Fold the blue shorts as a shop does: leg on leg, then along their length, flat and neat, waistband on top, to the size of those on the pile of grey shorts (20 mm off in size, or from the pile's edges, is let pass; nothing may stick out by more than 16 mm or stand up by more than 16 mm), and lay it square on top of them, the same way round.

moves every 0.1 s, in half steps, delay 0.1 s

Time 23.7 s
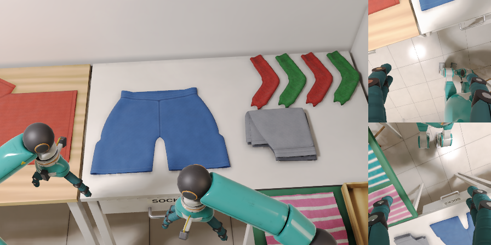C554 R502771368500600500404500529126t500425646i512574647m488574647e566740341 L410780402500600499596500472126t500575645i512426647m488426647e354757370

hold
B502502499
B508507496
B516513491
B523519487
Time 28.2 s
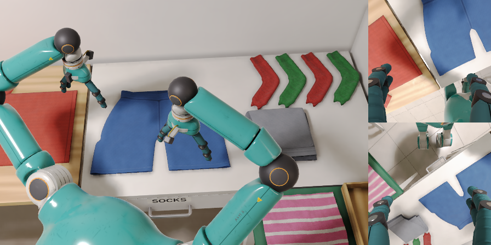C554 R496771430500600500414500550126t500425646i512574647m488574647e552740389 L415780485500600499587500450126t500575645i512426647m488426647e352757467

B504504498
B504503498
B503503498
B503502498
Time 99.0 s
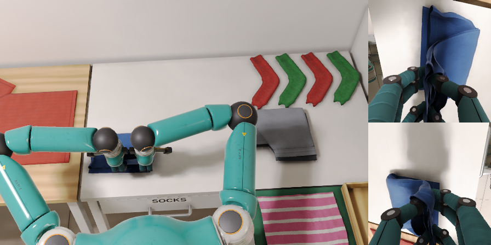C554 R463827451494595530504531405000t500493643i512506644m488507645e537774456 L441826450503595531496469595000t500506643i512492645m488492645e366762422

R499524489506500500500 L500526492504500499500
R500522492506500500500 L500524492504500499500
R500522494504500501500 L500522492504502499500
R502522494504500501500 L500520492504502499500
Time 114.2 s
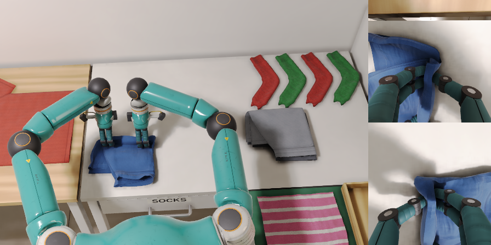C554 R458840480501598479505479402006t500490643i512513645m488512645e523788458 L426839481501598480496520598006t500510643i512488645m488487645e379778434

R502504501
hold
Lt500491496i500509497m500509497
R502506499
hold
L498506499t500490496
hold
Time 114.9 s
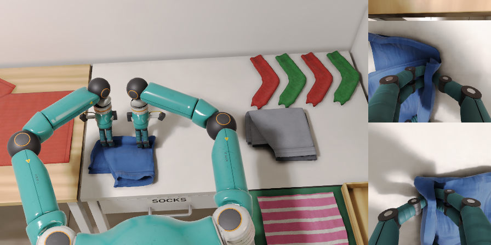C554 R458840480501598479505479402005t500490642i512513645m488512645e523788458 L426839480501598480496520598006t500510643i512488645m488488645e379778434

hold
L496506499i500510497
hold
hold
Li500510496m500510497
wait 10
R502498499 L496500499
R502490499 L497492497
R503484497502500501500 L497486495t500489496
R501480496 L497480495
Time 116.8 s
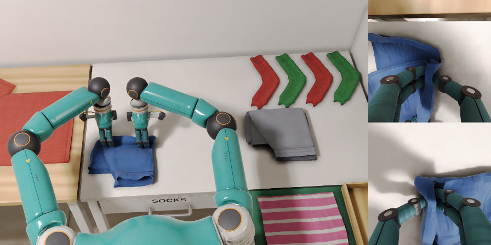C554 R458839480501598479505479402005t500490642i512513645m488512645e524787458 L426837480501598480496520598005t500511643i512489645m488488645e378777434

R502478494502500499500m500491497 L497476495502498501500m500510496
R502476494502500499500 L497476495t500489495i500510496
R502474494 L500474494
R502474492502500501500t500510496 L500472492502500501500
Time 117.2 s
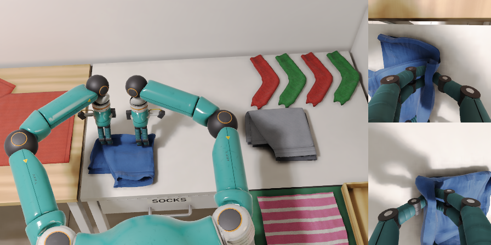C554 R458834479501598481505481402005t500490642i512512645m488512645e524785458 L426832479501598481495519598005t500510643i512489645m488488646e377774433

R502472492504500501500 L498472491
R503470490 L498472491502500501500
R501470490502500499500i500492497m500490496 L499472489502500501500
R502470488502500499500 L500470487504500501500
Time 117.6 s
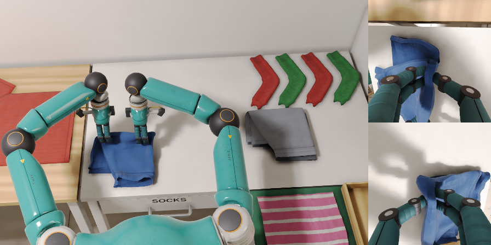C554 R458827477501599483505483402005t500490643i512513645m488512645e525782458 L426826477501598483495517598005t500510643i512489645m488488646e376771431

R502470486504500501500 L500468487
R503468484e507476498 L500468485502500501500
R503468484502500499500e507466496 L500468485502500499500
R503468484502500499500e507458492 L499468483504500499500
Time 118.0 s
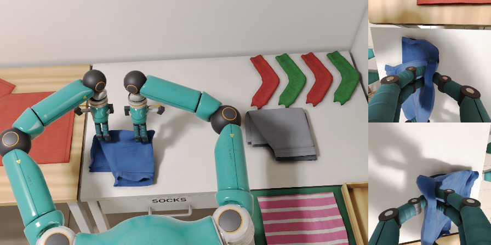C554 R458821474500599486505486401005t500490643i512513645m488512645e527776457 L426820474500599485496515599005t500510643i512489645m488488646e374768429

R501466484504500501500 L499468483
R501466482 L499468483502500501500
R503466482502500499500 L501466484504500501500
R503468484502500499500 L501466484e495476488
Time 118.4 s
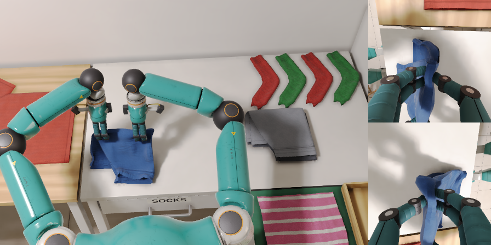C554 R459814470500599488505488401005t500490643i512513645m488512645e528771456 L426813470501599488496512599005t500510643i512489645m488488646e372765427

R503466484502500501500 L499466483502500501500
R503466484502500501500e505468491 L498468485502500501500
R501468484502500499500e502462488 L500468485
R500468485e502466488 L500468485502498501500
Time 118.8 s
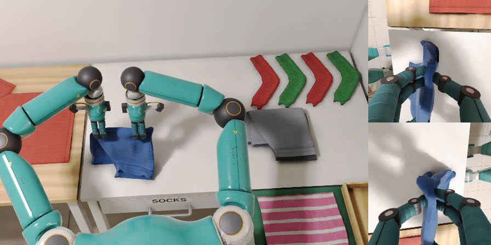C554 R459807467500599490505490401005t500490643i512512645m488512645e528766454 L426807467500599490496510599005t500510643i512489645m488488646e371761425

R502468486502500501500 L500468487
R502468486 L500468487502500501500
R502470486502500501500 L500470487502500501500
R502472488 L500470487
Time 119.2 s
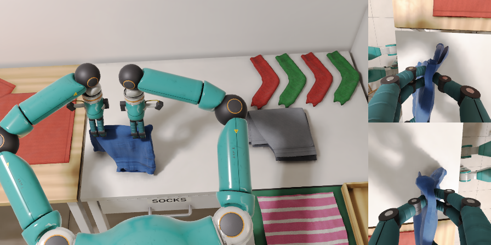C554 R459801464500600491505491400005t500490643i512512645m488512645e529761452 L427800465500600491495509599005t500510643i512489645m488488646e371758423

R502472488502500501500 L500472487502500501500
R502472488 L500474487
R502474488502500499500 L500474487
R502476488 L499476489502500501500
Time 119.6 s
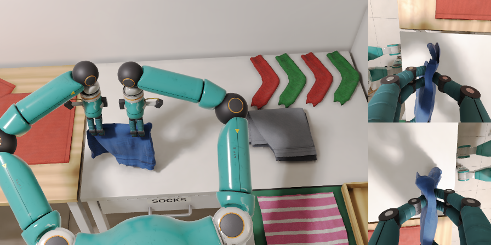C554 R459794461500600493505493400005t500490643i512512645m488512645e528757451 L427793461500600493495507600005t500510643i512489645m488488646e371755421

R501478490 L498478491
R500478492 L498480491
R502480492502500501500 L500480494
R502484492 L500484494
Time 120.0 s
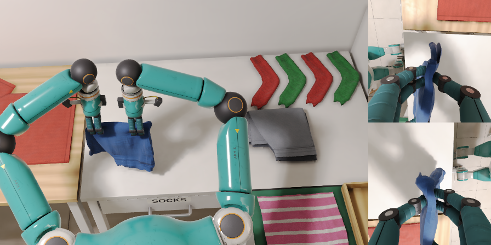C554 R459789459501600494505494400005t500490643i512512645m488512645e528755450 L427788459500600493495507600005t500510643i512489645m488488646e371753420

L499492496502500501500
R501496498
hold
R500500500
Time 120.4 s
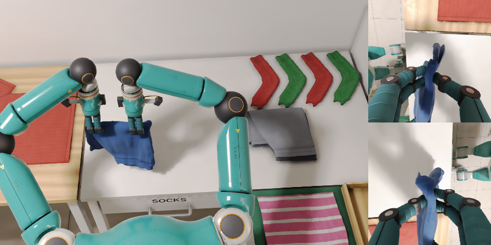C554 R459787458500600495505495400005t500490643i512512645m488512645e528754449 L427787459500600494496506600005t500510643i512489645m488488646e371752420

hold
hold
hold
hold
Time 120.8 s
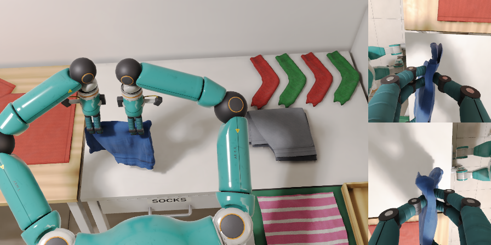C554 R459787458500600495505495400005t500490643i512512645m488512645e528754449 L427787459500600494496506600005t500510643i512489645m488488646e371752420

hold
hold
hold
hold
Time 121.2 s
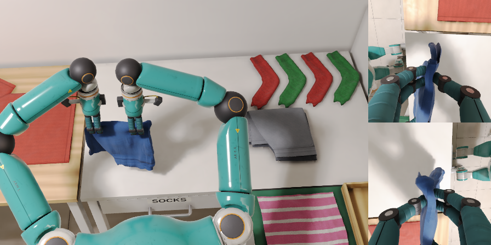C554 R459787458500600495505495400005t500490643i512512645m488512645e528754449 L427787459500600494496506600005t500510643i512489645m488488646e371752420

hold
hold
hold
hold
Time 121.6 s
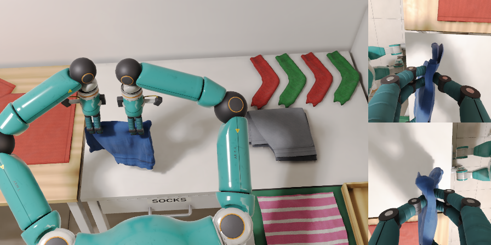C554 R459787458500600495505495400005t500490643i512512645m488512645e528754449 L427787459500600494496506600005t500510643i512489645m488488646e371752420

hold
hold
hold
hold
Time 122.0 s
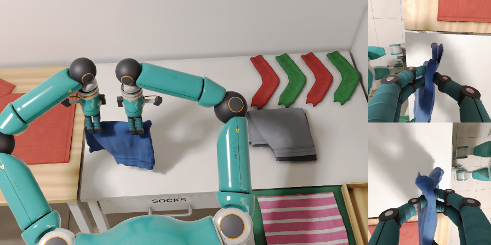C554 R459787458500600495505495400005t500490643i512512645m488512645e528754449 L427787459500600494496506600005t500510643i512489645m488488646e371752420

hold
hold
hold
hold
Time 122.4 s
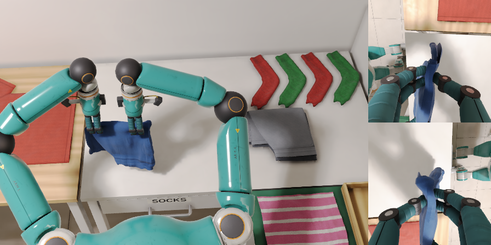C554 R459787458500600495505495400005t500490643i512512645m488512645e528754449 L427787459500600494496506600005t500510643i512489645m488488646e371752420

hold
R502500501 L500498500
R504500501 L502498501501498498500
R506500500 L504500501
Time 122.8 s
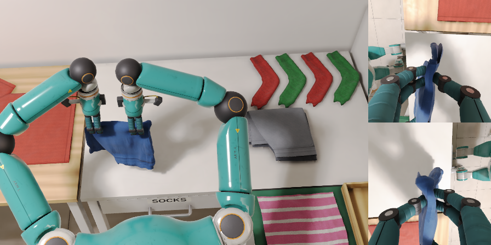C554 R459787458500600495505495400005t500490643i512512645m488512645e528754449 L427787459500600494496506600005t500510643i512489645m488488646e371752420

R508500500500498500500 L506500500
R512500502 L511500499500498500500
R515500500500498500500e518496497 L515500498
R516500501500496500500 L518500497500496500500
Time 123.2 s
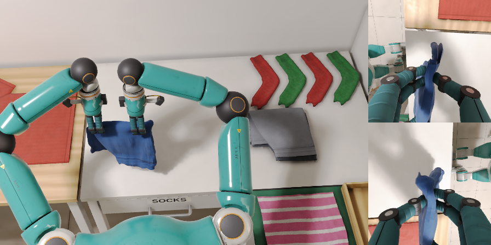C554 R461787458500600495506495400005t500490643i512512645m488512645e530754449 L429787459501600495494505600005t500510643i512489645m488488646e372752421

R518500501500496500500 L520500497
R520500502500496500500 L521500498500496500500
R522498502500496500500e523492494 L524498497500494500500
R525498501500496500500e526486491 L526498495
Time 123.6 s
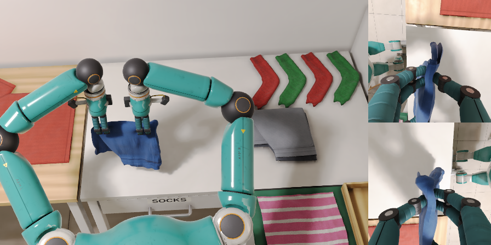C554 R465787459500600495509495400005t500490643i512512645m488512645e535753449 L433787458501600495491505599005t500510643i512489645m488488646e375751422

R525498499500494500500e526488491 L527498493500496500500
R527500502500494500500e527496493 L528500496500494500500
R529500502500494500500 L530500496500494500500
R531498501498494499500 L531498495500494500500e522488504
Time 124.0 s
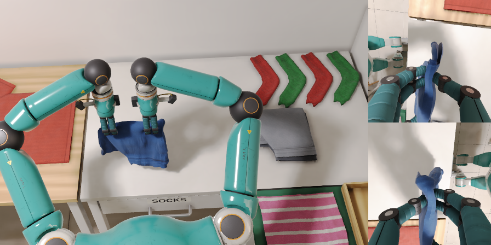C554 R470787459501600495512495401005t500490643i512512645m488512645e539752447 L439786457501600495488505599005t500510643i512489645m488488646e378750423

R533498501498494499500 L533498493500494500500e522486502
R533500501500494500500 L535498494500492500500
R535500502500494500500 L535500494498492499500
R537498503500492500500 L537500494500494500500
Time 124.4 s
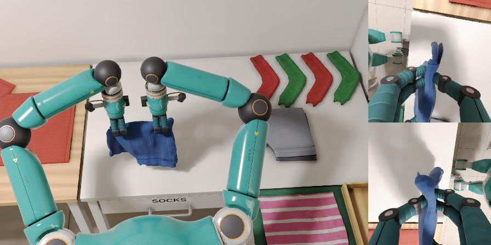C554 R478787459501600495517495402005t500490643i512512645m488512645e547754447 L447786456501600494482506598005t500510643i512489645m488488646e384748425

R537498501500492500500 L537498494500494500500
R537498501500492500500 L537498494501492498500
R537498503500492500500e533500489 L540500493501492498500
R537498503500494500500e534492483 L540500493500492500500
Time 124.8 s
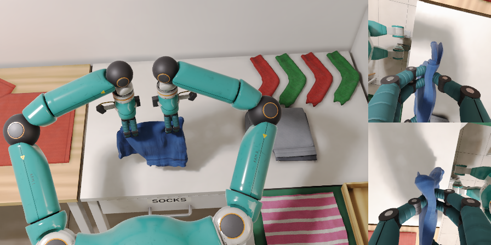C554 R486787459501600495523495403005t500490643i512512645m488512645e554755445 L455786454502600495477506597005t500510643i512489645m488488646e390746426

R539498501500494500500e535490479 L540498493500492500500
R539500501500492500500e535496481 L540498493500492500500
R539498501500492500500e532502484 L542498494500492500500
R539498501501492498500e529506488 L542498494500492500500
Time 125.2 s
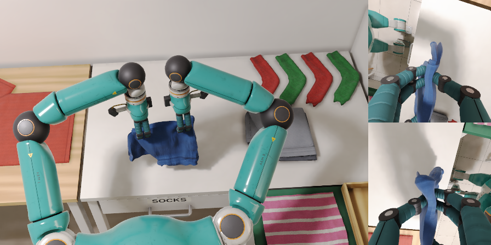C554 R494787460501600495528495404005t500490643i512512645m488512645e560754442 L463786453502600495472506596005t500510643i512489645m488488646e396745427

R539498503501492498500t500510496e529506488 L540500493500492500500
R539500503500492500500 L540498493500492500500
R537500501500492500500i500491497 L542498494500494500500
R537500501500492500500 L541500496501492498500
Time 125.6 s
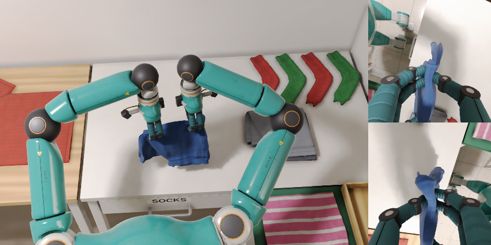C554 R503787460502600495534495406005t500490643i512513645m488512645e568755438 L473785451502600494466506594005t500510643i512489645m488488646e406744428

R537498503498492499500 L540500493501492498500
R537498503498494499500t500511495 L538498492500494500500
R537498501500494500500m500490496 L537498494500494500500
R535498500500494500500 L537498494500492500500
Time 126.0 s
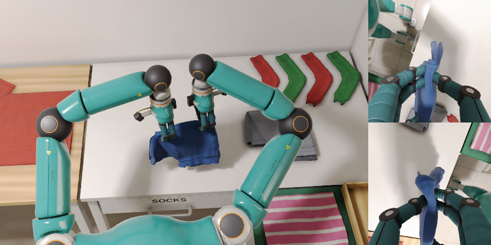C554 R511786461502600495539494408004t500490643i512512645m488512645e573757435 L482785450502600495461506592005t500510643i512489645m488488646e413743428

R533500501500492500500 L537498494500492500500
R532500503500492500500 L535500494500494500500
R533498501501494498500 L533500495500494500500
R531498501501494498500e520502483 L533498495500494500500
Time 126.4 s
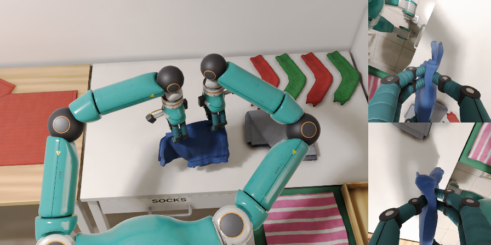C554 R519786461502600495544494410004t500490643i512512645m488512645e578759432 L490785449502600495456506590005t500510643i512489645m488488646e421743427

R529500500500494500500e520500481 L533498495500494500500
R527498502500494500500e517502484 L531500495501494498500
R525498501500496500500e515502486 L526500495501494498500
R523500501500496500500e515502486 L524500497500494500500
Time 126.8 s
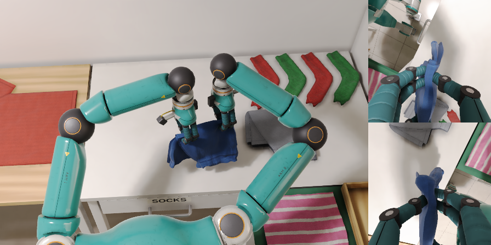C554 R524786461503600495548494412004t500490643i512512645m488512645e581759429 L496785448503600495453506588005t500510643i512489645m488488646e426743426

R523500501500496500500e512500487 L524498497
R520498502500496500500e512500487 L522498496500496500500
R518498501500496500500e510496486 L520500497
R515498500500496500500 L518500497500496500500
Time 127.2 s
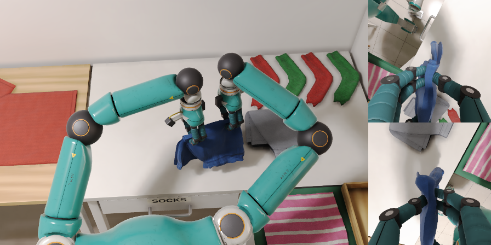C554 R530786461503600495551495414004t500490643i512512645m488512645e584759426 L502785447503600495449506586005t500510643i512489645m488488646e432743425

R513500500 L515500498
R512500502500498500500 L511500499500498500500
R510500501 L509500498500498500500
L507498498
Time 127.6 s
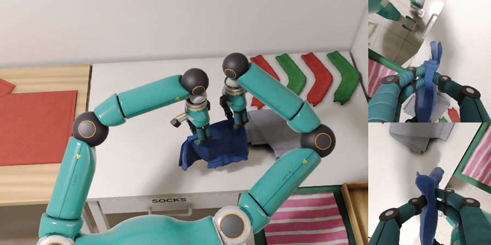C554 R532786461503600495552495415004t500491643i512512645m488512645e585759425 L504785447503600495448506585005t500510643i512489645m488488646e435743424

R502498499
R502498501
L500500500
hold
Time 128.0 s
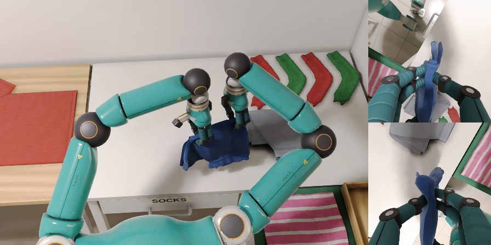C554 R533786461503600495552495415004t500491643i512512645m488512645e586760424 L505785446503600495447506585005t500510643i512489645m488488646e436743424

hold
hold
R500500500500498500500 B502500497
B508498487
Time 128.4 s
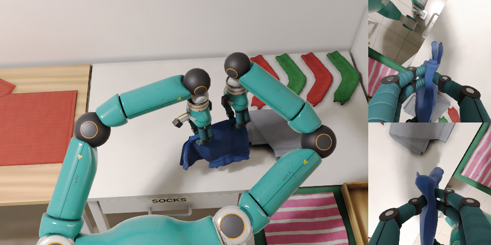C554 R533786461503600495552495415004t500491643i512512645m488512645e586760424 L506785447503600495448506585005t500510643i512489645m488488646e436743424

B516495473
B525492458
B532490446
B537488437
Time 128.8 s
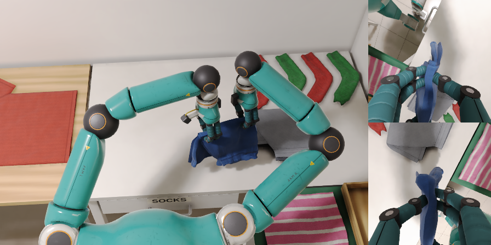C554 R546786463502600495545495411004t500491643i512512645m488512645e597760421 L517785451503600495456506590005t500510643i512489645m488488646e448743438

B539487432
B540486429
B540486430
B538488435
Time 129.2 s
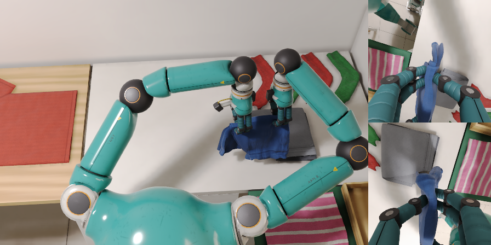C554 R570786464501600495528495404004t500491643i512512645m488512645e610760414 L539785457501600494473506596005t500510643i512489645m488488646e466743454

B533490444
B526492454
B518494467
B509497483
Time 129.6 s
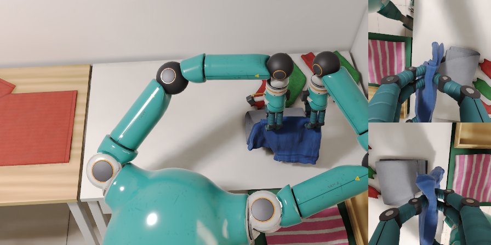C554 R595786460500600495509495401004t500491643i512512645m488512645e625760402 L563785459500600494491506599005t500510643i512489645m488488646e492743470

hold
hold
hold
hold
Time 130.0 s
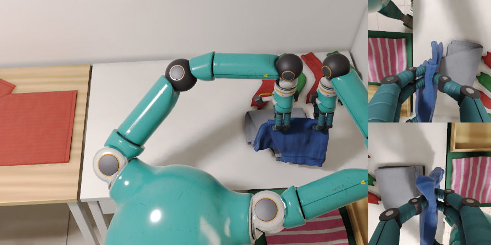C554 R597786459500600495508495400004t500491643i512512645m488512645e626760401 L565785458500600494493506600005t500510643i512489645m488488646e493743471

hold
hold
hold
hold
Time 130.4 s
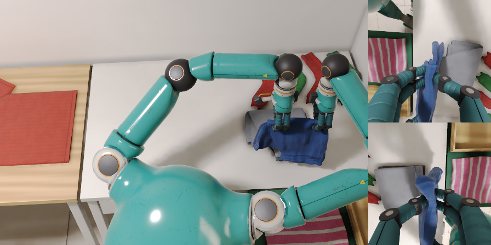C554 R597786459500600495508495400004t500491643i512512645m488512645e626760401 L565785459500600494493506600005t500510643i512489645m488488646e493743471

hold
hold
hold
hold
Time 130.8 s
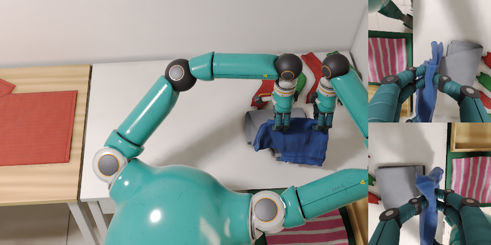C554 R597786459500600495508495400004t500491643i512512645m488512645e626760402 L565785459500600494493506600005t500510643i512489645m488488646e493743471

hold
hold
hold
hold
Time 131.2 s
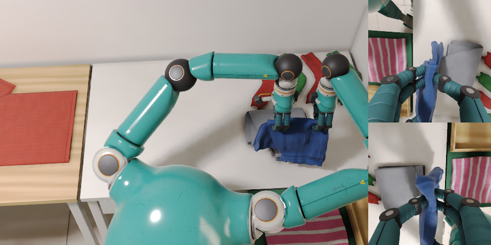C554 R597786459500600495508495400004t500491643i512512645m488512645e626760402 L565785459500600494493506600005t500510643i512489645m488488646e493743471

R499502502 L499504502
R499504504498502499500 L499508502
R498508506 L499512504
R500510508 L498512506
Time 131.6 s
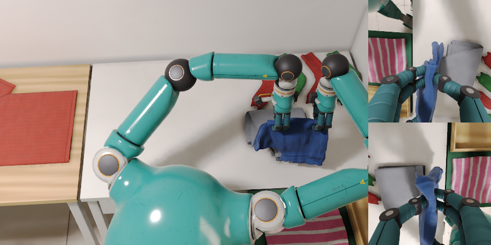C554 R597787459500600494507494400004t500491643i512512645m488512645e626760402 L565786459500600494493506600005t500510643i512489645m488488646e493744472

R500512508 L498512508
R497514510500498500500e498496501 L498514508
R497516510 L500516508500498500500
R498516512500498500500 L499516510
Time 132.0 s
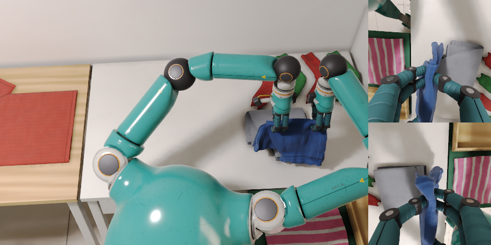C554 R596789461500600494507494400004t500491643i512512645m488512645e626760403 L565789460500600494493506600005t500510643i512489645m488488646e492745473

R500518513 L498516512498498499500
R498518512 L498518512
R498518514498498499500 L498518512
R499518516 L498520514500498500500
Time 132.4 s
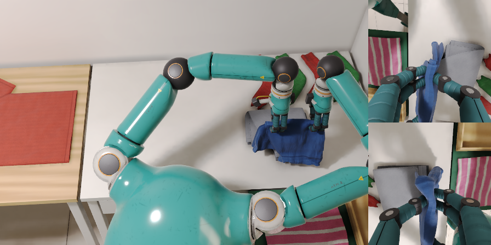C554 R596793464500600493508493401004t500491643i512512645m488512645e625760404 L565792463501600493492507599005t500510643i512489645m488488646e492747476

R499520518 L499522516498498499500
R499520518498500499500 L499522516
R501520519 L499518518498500499500
R499520518498500499500 L498518520496500501500
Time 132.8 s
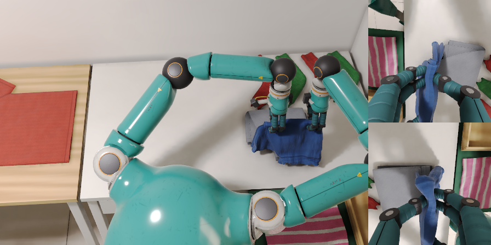C554 R596798467501600492509492401004t500491643i512512645m488512645e625761408 L565797466501600492491508599005t500510643i512489645m488488646e491749478

R498516520496500501500 L498516520
R499514523 L498514520496500499500
R499512523496500499500 L499512523
R499510523 L499510525496500499500
